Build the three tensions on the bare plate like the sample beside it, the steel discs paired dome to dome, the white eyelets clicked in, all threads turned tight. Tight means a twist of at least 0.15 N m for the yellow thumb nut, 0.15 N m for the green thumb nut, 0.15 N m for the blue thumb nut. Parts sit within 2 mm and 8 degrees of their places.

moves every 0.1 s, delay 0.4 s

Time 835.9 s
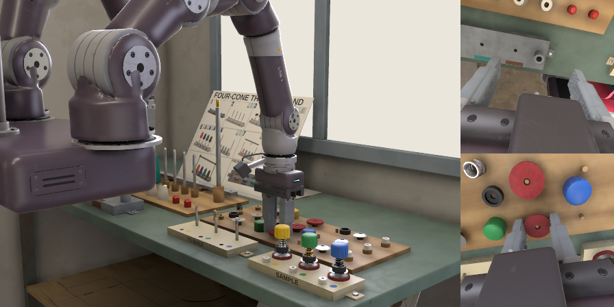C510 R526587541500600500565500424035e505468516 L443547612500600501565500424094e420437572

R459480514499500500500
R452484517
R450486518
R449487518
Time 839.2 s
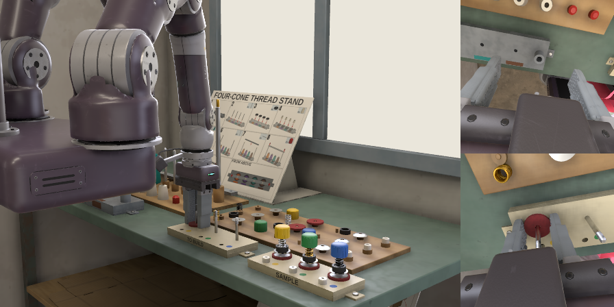C510 R484587558500600499565499424042e476467529 L443547613500600501565500424094e420437572

R503488499501500500503
R516484499
R531484500
R543489501
R549494501
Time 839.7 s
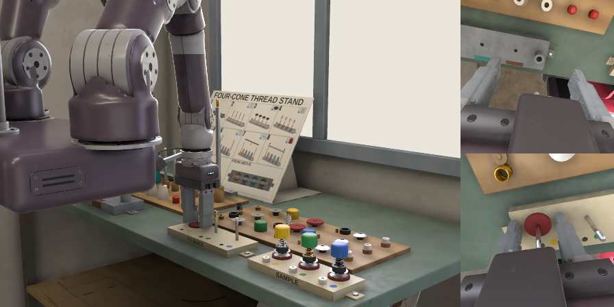C510 R484586558500600499565499424049e476466529 L443547613500600501565500424094e421437572

R552496502500500500500
R551497501
R552496501
R552496501
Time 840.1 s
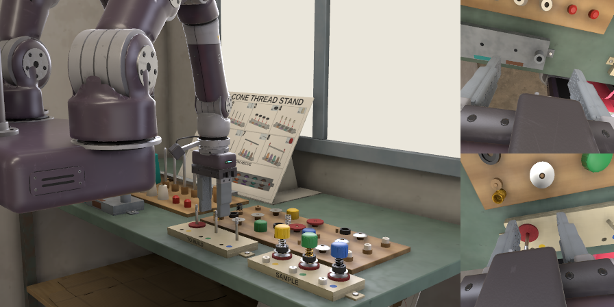C510 R496580558500600500565500424052e483463525 L443547612500600501565500424094e421437572

R553497502
R552497502
R548498502
R542501502
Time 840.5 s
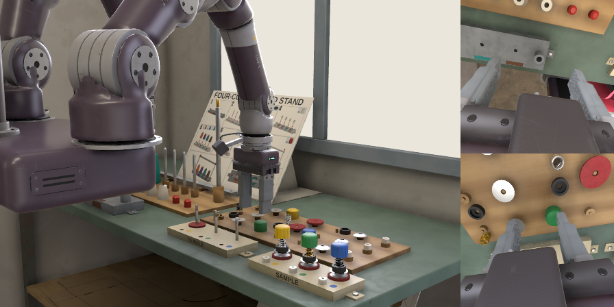C510 R518579559500600500565500424052e496467522 L443547612500600501565500424094e420437572

R529505501501501499500
R514508499
R505505499
R501502500
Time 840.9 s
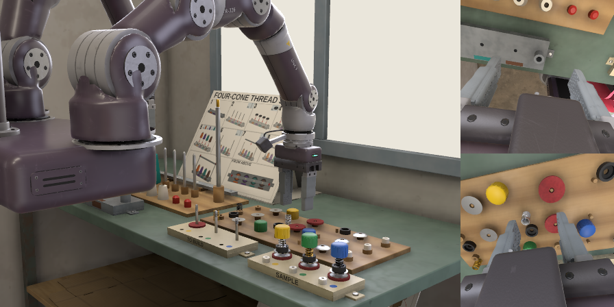C510 R540578560500600499565500424052e507474520 L443547612500600501565500424094e420437572

R499500500500500500500
R499499499
hold
R500500499
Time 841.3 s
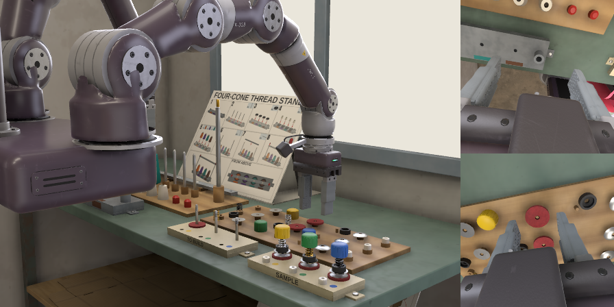C510 R549581560500600500564500424052e511480519 L443547612500600501565500424094e420437572

R499506498
R498512498
R498514498
R499511499
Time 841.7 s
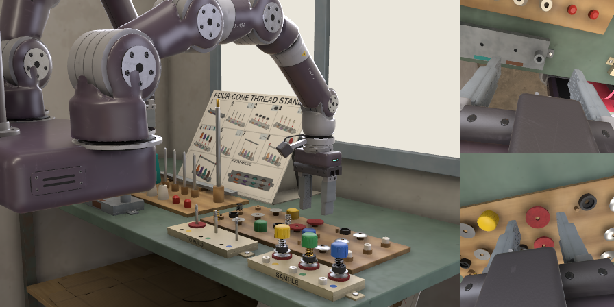C510 R549581560500600500564500424052e511481519 L443547612500600501565500424094e420437572

R500506499
hold
hold
R499499499500500500478
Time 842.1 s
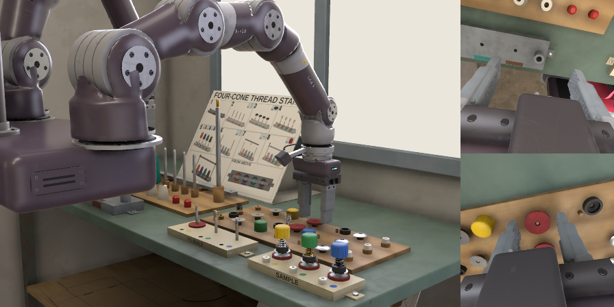C510 R548585560500600500564500424052e512484520 L443547612500600501565500424094e420437572

hold
R500499499
hold
R500497499
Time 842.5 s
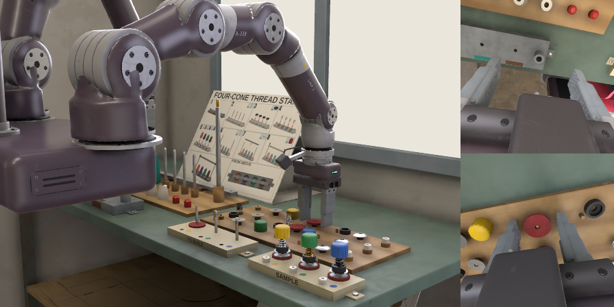C510 R548587560500600500564500424052e512485520 L443547612500600501565500424094e420437572

R499492499
R496486498
R483481494
R468480490
R456483486500500500500
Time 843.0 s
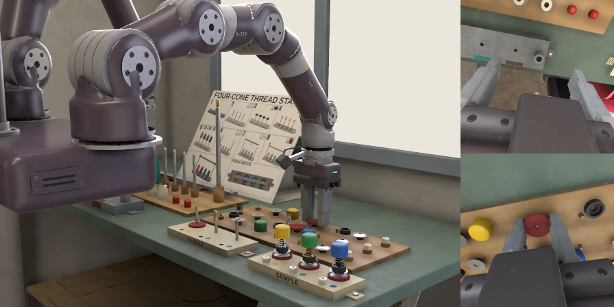C510 R548587560500600500564500424035e512485520 L443547612500600501565500424094e420437572

R449487484
R447490483
R447491483
R447491484
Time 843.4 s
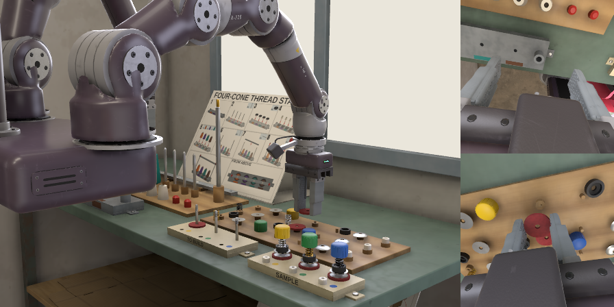C510 R542580558501600500564500424035e508475519 L443547612500600501565500424094e420437572

R447491484
R450492484
R456495485
R470502490499500501500
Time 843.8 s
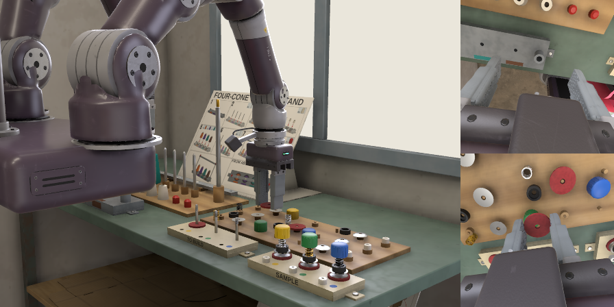C510 R520575552501600501565500424035e497461518 L443547612500600500565500424094e420437572

R484506495
R493506497
hold
hold
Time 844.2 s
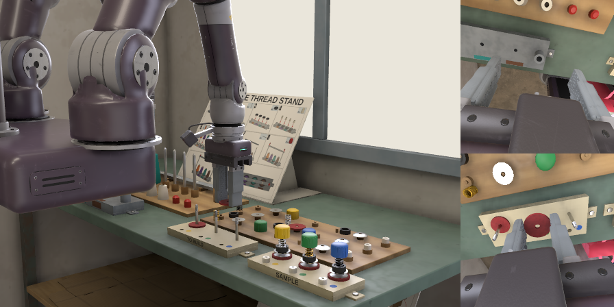C510 R499572546501600501565500424035e485453516 L443547612500600501565500424094e421437572

hold
R500501499
R500503499
R500504499
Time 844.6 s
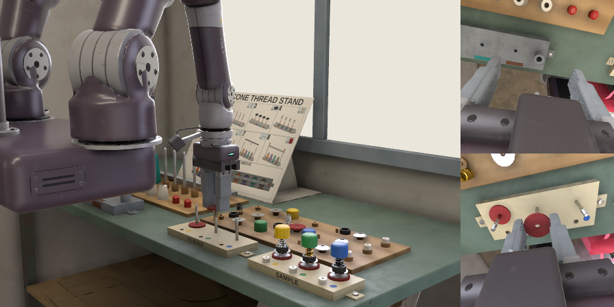C510 R495575545500600500565500424035e483454517 L443547613500600501565500424094e421437572

R500504499
hold
hold
hold
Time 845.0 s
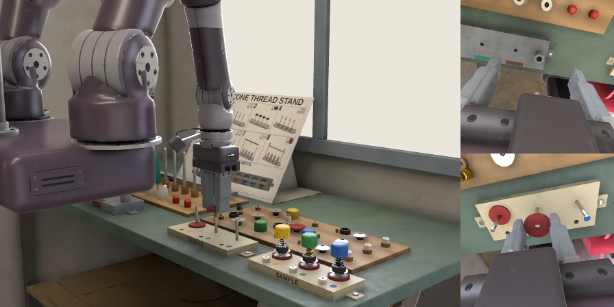C510 R494575545500600500565500424035e483454518 L443547612500600501565500424094e420437572

hold
R500500498
hold
R499501499
R499501499
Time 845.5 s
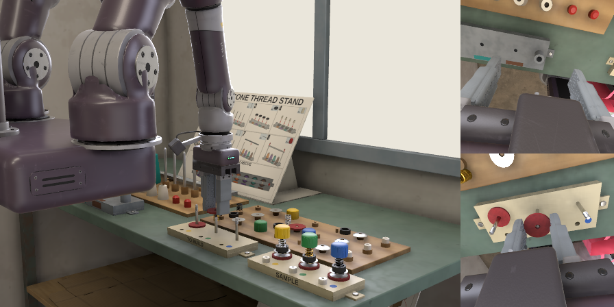C510 R495576545500600500565500424035e483455518 L443547612500600501565500424094e420437572

hold
hold
R500509499
R501518499
R501522499
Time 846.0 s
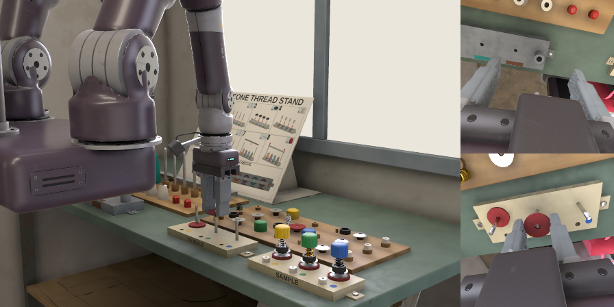C510 R494577545500600500565500424035e483456519 L443547612500600501565500424094e420437572

R500523499
R500513499
R500505499501500499514
hold
